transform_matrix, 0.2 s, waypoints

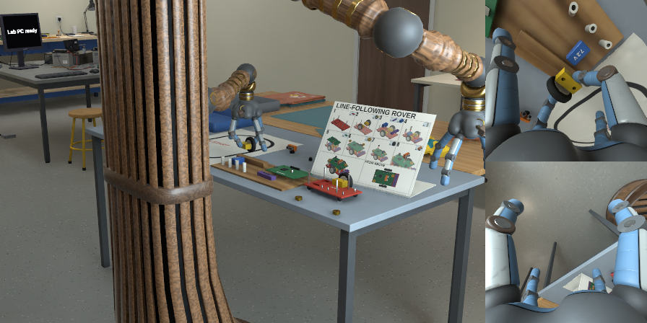R 514 -631 968, 0 0 -100, 0 100 0, 195, tips 0 -110 179, 109 0 179, 0 109 179, -109 0 179. L 539 364 865, 1 0 -100, -99 12 0, 42, tips 0 31 177, 127 0 173, 0 -31 178, -123 0 174. Base. Camera -1030 -1512 1467, 61 74 -27, 77 -64 -1
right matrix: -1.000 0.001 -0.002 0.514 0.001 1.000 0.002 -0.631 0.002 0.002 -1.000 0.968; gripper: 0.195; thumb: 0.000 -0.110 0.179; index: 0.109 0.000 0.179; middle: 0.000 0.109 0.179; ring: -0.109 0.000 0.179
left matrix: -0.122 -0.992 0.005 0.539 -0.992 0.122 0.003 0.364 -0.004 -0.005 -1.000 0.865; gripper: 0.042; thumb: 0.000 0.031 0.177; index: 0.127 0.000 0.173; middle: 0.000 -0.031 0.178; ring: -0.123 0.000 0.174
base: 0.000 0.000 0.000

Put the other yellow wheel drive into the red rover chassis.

right matrix: -1.000 0.001 -0.001 0.514 0.001 1.000 0.001 -0.631 0.001 0.001 -1.000 0.968
left matrix: -0.252 -0.968 0.002 0.540 -0.968 0.252 0.000 0.358 -0.001 -0.002 -1.000 0.882; gripper: 0.028; thumb: 0.000 0.017 0.171; index: 0.130 0.000 0.171; middle: 0.000 -0.008 0.166; ring: -0.122 0.000 0.175
